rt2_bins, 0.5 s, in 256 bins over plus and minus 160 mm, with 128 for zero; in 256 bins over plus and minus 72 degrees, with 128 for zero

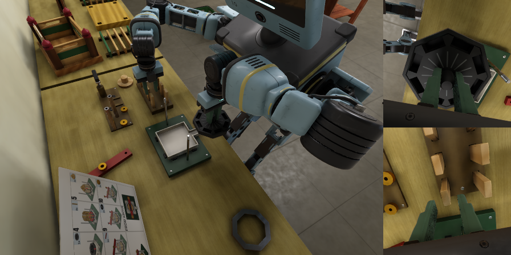R 439 -277 943, 0 0 -100, -100 9 0, 32. L 358 44 1024, 0 0 -100, 100 0 0, 19. Base. Camera 687 383 1566, -36 -50 -79, -83 55 3

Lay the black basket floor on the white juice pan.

0 128 128 128 128 128 128 180 181 72 124 128 127 134 254 128 128 128
